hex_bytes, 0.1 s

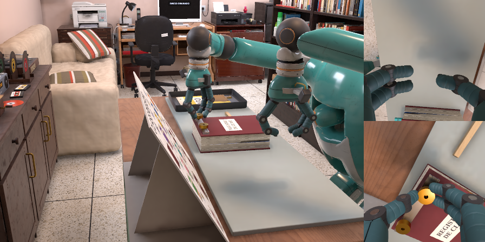R 50 391 1147, 0 100 1, 74 -1 67, 16, tips 0 -16 145, 12 15 146, -12 19 146. L 241 341 841, 1 100 -1, -98 1 -18, 30, tips 0 24 129, 12 -23 131, -12 -23 130. Base. Camera 488, 0 34 94, 100 0 0

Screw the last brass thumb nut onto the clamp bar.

8068008087ED804AADFFF8007DD81D80082481B800820813800800800800800800C31800800800800800800800800800800800800
